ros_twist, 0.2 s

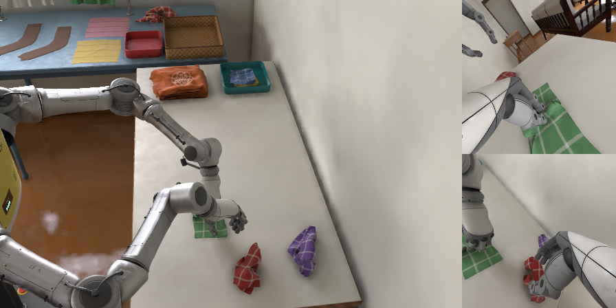R 736 -130 176, 0 0 -100, 94 33 0, 44, tips 14 21 134, 25 81 135, 6 80 135, -11 81 131. L 704 63 17, 0 1 -100, 1 100 1, 0, tips 17 -41 136, 26 -56 136, 6 -57 136, -11 -52 132. Base. Camera 611 -1007 1288, 12 73 -68, 99 -14 2

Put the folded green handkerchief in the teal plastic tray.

right_twist: {linear: {x: 0.000, y: 0.000, z: 0.000}, angular: {x: 0.00, y: 0.00, z: 0.00}}
right_gripper: {position: 0.043}
right_thumb: {thumb_x: 0.000, thumb_y: 0.000, thumb_z: 0.000}
right_index: {index_x: 0.000, index_y: 0.000, index_z: 0.000}
right_middle: {middle_x: 0.000, middle_y: 0.000, middle_z: 0.000}
right_ring: {ring_x: 0.000, ring_y: 0.000, ring_z: 0.000}
left_twist: {linear: {x: 0.004, y: -0.001, z: 0.010}, angular: {x: 0.00, y: 0.00, z: 0.00}}
left_gripper: {position: 0.000}
left_thumb: {thumb_x: 0.000, thumb_y: 0.000, thumb_z: 0.000}
left_index: {index_x: 0.000, index_y: 0.008, index_z: -0.002}
left_middle: {middle_x: 0.000, middle_y: 0.000, middle_z: 0.000}
left_ring: {ring_x: 0.000, ring_y: 0.000, ring_z: 0.000}
cmd_vel: {linear: {x: 0.000, y: 0.000}, angular: {z: 0.00}}
